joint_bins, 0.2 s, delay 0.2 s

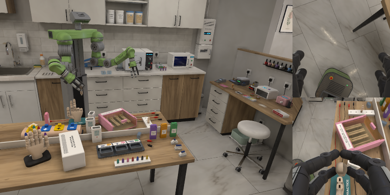R joints 43 17 78 18 105 -145 69, 552 -406 306, 41 57 -72, 81 -58 0, 0, tips 19 -10 144, 18 6 143, -18 15 146, -18 -15 146. L joints 12 -12 90 49 124 146 -132, 539 281 263, 27 3 -96, 45 -89 10, 126, tips 18 74 147, 18 -74 147, -18 -74 147, -18 74 147. Torso joints 746. Base. Camera 1764 -1317 836, -52 77 -38, 82 57 5

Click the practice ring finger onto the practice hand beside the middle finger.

128 128 128 128 128 128 128 0 128 128 128 128 128 128 128 128 128 128 128 128 128 128 128 128 128 128 128 255 128 128 128 128 128 128 128 128 128 128 128 128 128 127 128 127
